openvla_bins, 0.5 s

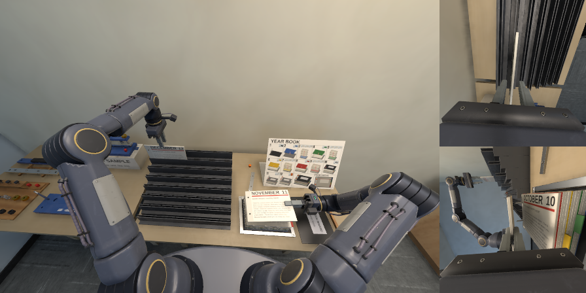R 315 270 685, -99 8 14, 16 71 69, 5. L -288 -21 739, 0 71 70, -6 70 -71, 26. Base. Camera 1595, 0 -71 -70

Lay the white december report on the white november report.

129 133 133 128 128 128 0 129 137 137 128 128 128 59 128 128 128
